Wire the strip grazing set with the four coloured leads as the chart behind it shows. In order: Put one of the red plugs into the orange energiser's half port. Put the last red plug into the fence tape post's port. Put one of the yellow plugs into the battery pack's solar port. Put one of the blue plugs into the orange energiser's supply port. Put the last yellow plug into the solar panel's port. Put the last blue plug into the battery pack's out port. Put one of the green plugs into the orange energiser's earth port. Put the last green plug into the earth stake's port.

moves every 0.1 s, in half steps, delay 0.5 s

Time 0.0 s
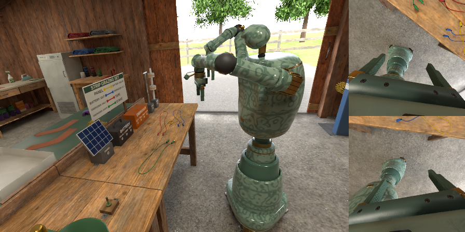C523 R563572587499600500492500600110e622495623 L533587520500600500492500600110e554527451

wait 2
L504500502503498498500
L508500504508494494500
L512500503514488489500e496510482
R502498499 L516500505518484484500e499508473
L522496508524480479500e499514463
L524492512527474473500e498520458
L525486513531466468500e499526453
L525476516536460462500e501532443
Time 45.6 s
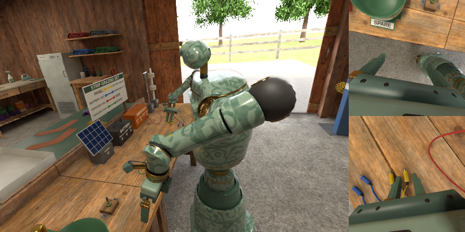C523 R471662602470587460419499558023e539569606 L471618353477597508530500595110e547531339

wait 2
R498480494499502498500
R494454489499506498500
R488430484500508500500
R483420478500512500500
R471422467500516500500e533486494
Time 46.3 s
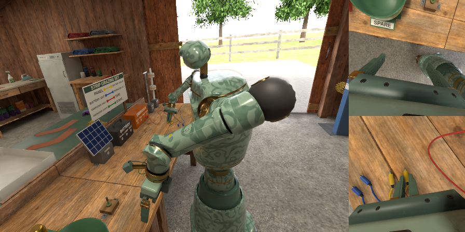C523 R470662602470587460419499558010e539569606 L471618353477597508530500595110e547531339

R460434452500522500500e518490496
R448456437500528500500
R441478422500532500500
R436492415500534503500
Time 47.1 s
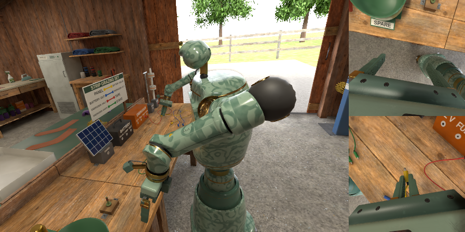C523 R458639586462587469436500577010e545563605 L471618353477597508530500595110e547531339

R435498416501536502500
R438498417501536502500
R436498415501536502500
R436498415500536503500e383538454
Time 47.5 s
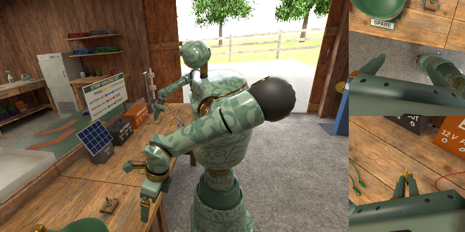C523 R444639567455587479457500590010e531569606 L471618353477597508530500595110e547531339

R435498414500536503500e380532441
R438498414500534500500
R439500416500534500500
R439510426501534502500
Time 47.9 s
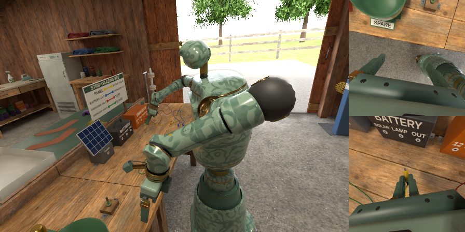C523 R431639549451587491481500598010e509579601 L471618353477597508530500595110e547531339

R440522443500530503500
R444536470500522503500
R454548496500516500500
R465548510500510500500
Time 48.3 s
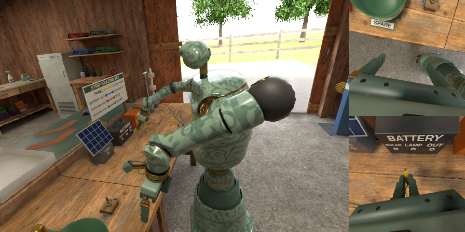C523 R417639530451587504507500600010e485586586 L471618353477597508530500595110e547531339

R476538511498506501500
R488520507
hold
R501502502
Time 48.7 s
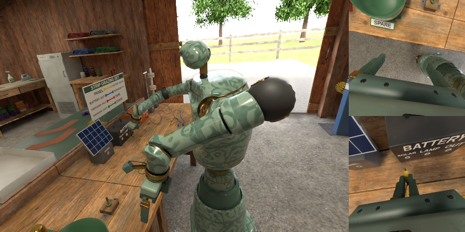C523 R405646522452587513525499597010e473591572 L471618353477597508530500595110e547531339

hold
hold
hold
R497504510
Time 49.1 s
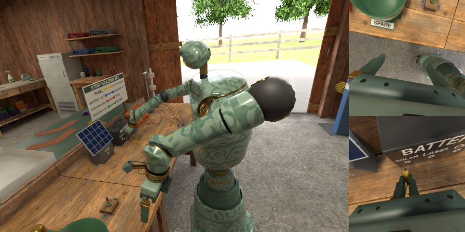C523 R401651523452586514528500596010e473594570 L471618353477597508530500595110e547531339

R492508516
R488506517
R486502511
R488500507
R490498503
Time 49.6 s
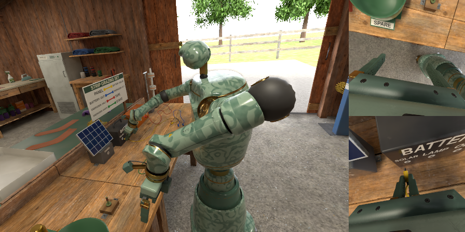C523 R401651524452586514527500596010e473594571 L471618353477597508530500595110e547531339

R490498503
R490498503
hold
hold
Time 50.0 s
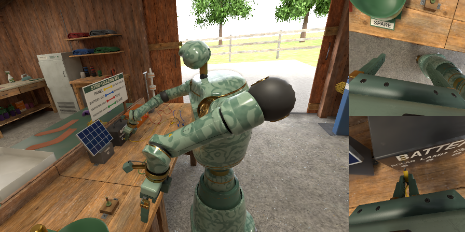C523 R398653527452587514528500596010e473594571 L471618353477597508530500595110e547531339

R487498503
R481498505
R477498506
R477500506
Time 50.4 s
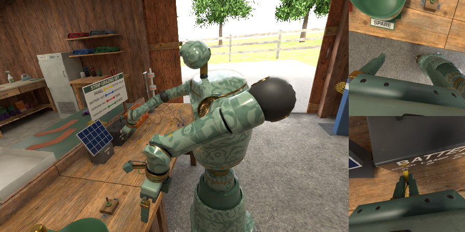C523 R397653527452587513528500596011e473594570 L471618353476597508530500595110e547531339

R476500508
hold
hold
R484500505502500506500
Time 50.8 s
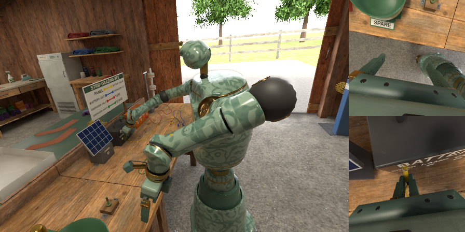C523 R396652528453587513528500596011e472594569 L472618353476597508530500595110e547531339

R490500503
R497502500
R502502499
R503502498
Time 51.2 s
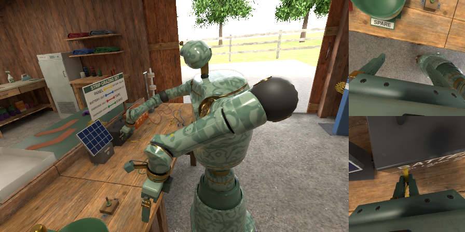C523 R396652528454588513527500596011e472594569 L472618353476597508530500595110e548531339

hold
hold
R502500499499500498517
hold
